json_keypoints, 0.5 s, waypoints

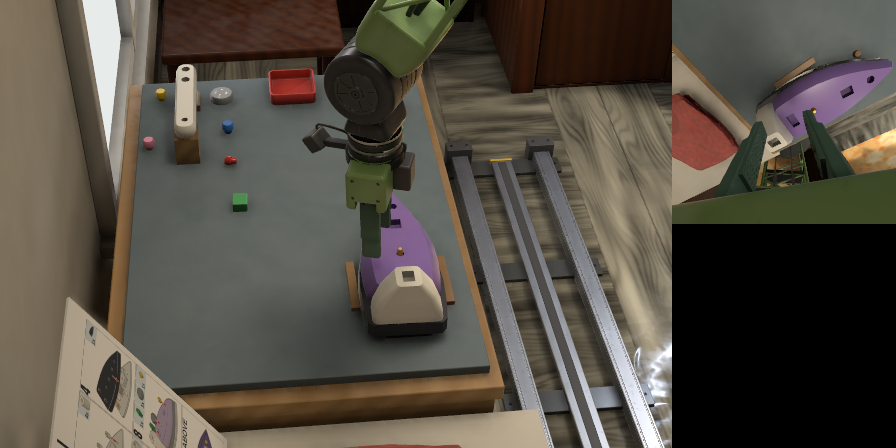R 608 68 136, -4 -1 -100, 34 -94 -1, 48. Base. Camera 70 962 1054, 42 -63 -65, -83 -55 0
{"arm": {"points": [612.5, 68.8, 256.4, 596.8, 100.1, 136.6, 619.7, 36.2, 136.2]}, "base": [0.0, 0.0, 0.000]}

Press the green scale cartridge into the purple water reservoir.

{"arm": {"points": [678.8, 59.1, 260.1, 675.3, 81.0, 139.1, 663.1, 28.5, 142.0]}}
